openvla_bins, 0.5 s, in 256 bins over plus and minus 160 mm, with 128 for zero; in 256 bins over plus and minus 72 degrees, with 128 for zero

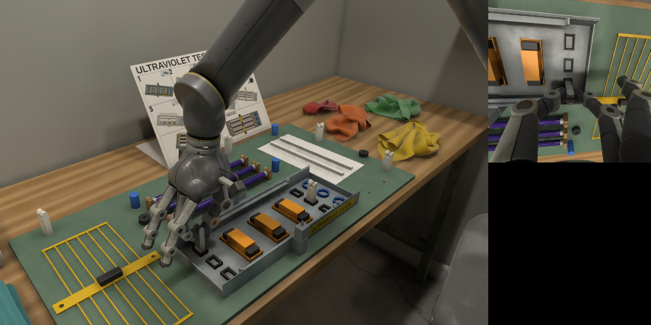R -88 132 751, -9 89 44, -73 24 -64, 5, tips 0 -15 174, 30 94 176, 0 13 177, -30 95 176. Base. Camera 565, 1 -86 -50

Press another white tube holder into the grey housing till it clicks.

128 136 132 127 128 128 0 128 128 128 128 128 128 128 128 128 128 128 128 128 128 128
